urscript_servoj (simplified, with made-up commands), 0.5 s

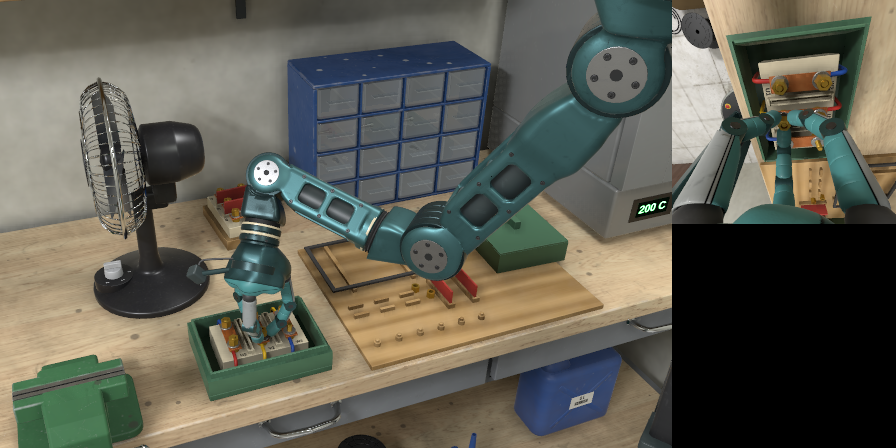R joints -11 26 79 42 -108 93, 492 154 76, 0 0 -100, 35 -94 0, 11, tips 0 -13 153, 12 7 154, -13 8 153. Torso joints 824. Base. Camera -112 836 833, 48 -70 -53, -82 -57 2
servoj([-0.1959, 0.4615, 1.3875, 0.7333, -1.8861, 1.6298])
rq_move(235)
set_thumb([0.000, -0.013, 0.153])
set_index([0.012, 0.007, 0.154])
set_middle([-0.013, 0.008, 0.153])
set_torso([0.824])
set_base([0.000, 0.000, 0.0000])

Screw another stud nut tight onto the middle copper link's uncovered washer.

servoj([-0.2748, 0.2595, 1.7061, 0.3404, -1.3536, 2.6438])
rq_move(255)
set_index([0.010, 0.005, 0.153])
set_middle([-0.012, 0.007, 0.152])
set_base([0.000, 0.000, 0.0001])
